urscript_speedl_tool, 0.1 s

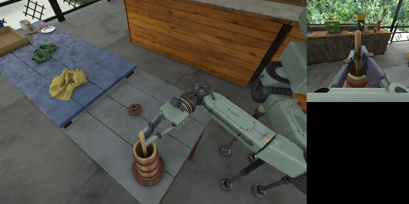R -37 449 219, -76 14 -63, -64 0 77, 13. Base. Camera 736, -3 77 63, 100 4 0

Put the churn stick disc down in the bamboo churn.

speedl(in_tool([-0.063, 0.001, 0.008, 0.00, 0.00, 0.00]), a=5)
rq_move(240)
set_base([0.000, 0.000, 0.00])
